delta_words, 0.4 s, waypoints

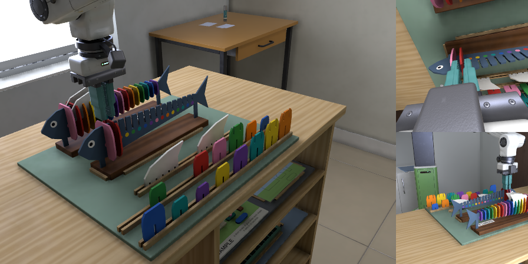R -199 323 694, -1 100 0, 65 0 76, 10. Camera 1259, -1 48 88, 100 2 0

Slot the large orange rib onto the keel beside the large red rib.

R right 98 up 9 away 25 cw 25 open 10
